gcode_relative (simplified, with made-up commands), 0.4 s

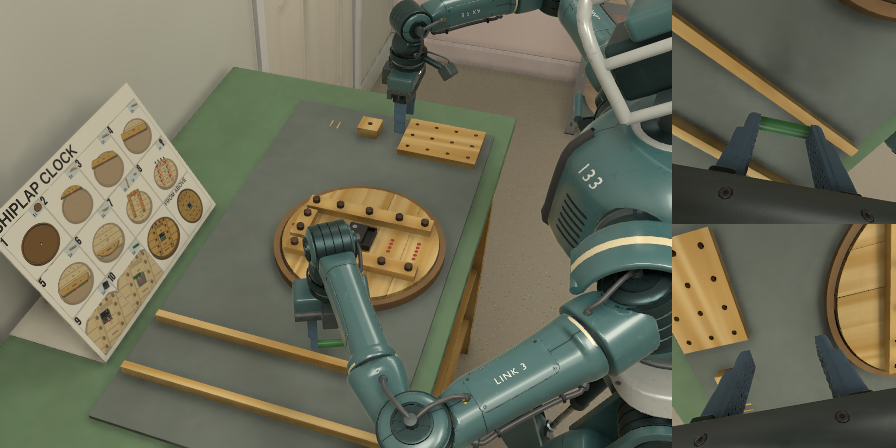R 434 -351 159, 0 0 -100, 9 100 0, 59. L 451 165 89, 0 -1 -100, -95 -32 0, 45. Base. Camera 244 915 1054, 19 -71 -68, -97 -24 -1

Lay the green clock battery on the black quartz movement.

T1 G91 G1 X-10.6 Y-27.2 Z0.0
T2 G91 G1 X1.1 Y-84.0 Z6.2 A-0.2 B0.0 C21.1 S34.7
